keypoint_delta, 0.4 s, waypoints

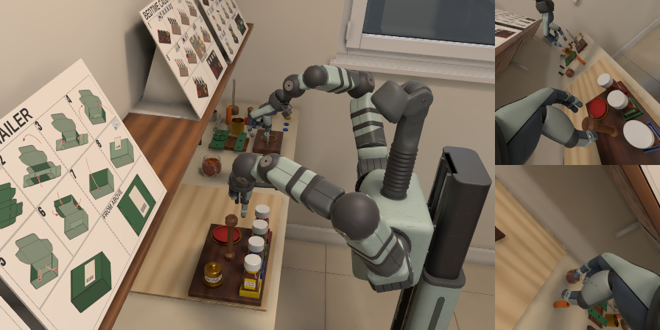R 76 736 1449, 0 100 0, -97 0 25, 14, tips 13 21 104, 13 58 105, 5 37 62, -8 34 55. L 28 766 1093, -1 100 1, 17 1 -99, 46, tips 13 -10 104, 20 -69 106, 5 -69 105, -9 -34 55. Base. Camera 977, 3 51 86, 100 -6 0

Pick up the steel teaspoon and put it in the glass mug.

R500499498t500500500i500499500m500499500r500500500 L499500499502501494500501503t500500500i500500500m500500500r500500500 B500495500
